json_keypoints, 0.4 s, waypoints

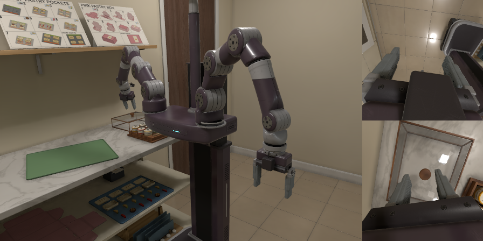R -127 -696 139, -32 -18 -93, -51 86 1, 51. L 172 527 96, 0 0 -100, 0 -100 0, 94. Base. Camera 885 858 542, -67 -69 -27, -71 71 -4
{"right": {"points": [-88.9, -675.0, 250.6, -109.6, -727.0, 138.7, -145.4, -665.9, 139.3]}, "left": {"points": [171.9, 526.7, 216.4, 171.9, 469.7, 96.4, 171.9, 583.7, 96.3]}, "base": [0.0, 0.0, 0.000]}

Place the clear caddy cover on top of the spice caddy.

{"right": {"points": [-94.6, -675.6, 201.4, -116.0, -726.2, 89.5, -150.3, -667.7, 90.1]}, "left": {"points": [171.9, 526.7, 216.4, 171.9, 469.6, 96.4, 171.9, 583.6, 96.4]}, "base": [0.0, -0.1, 0.000]}
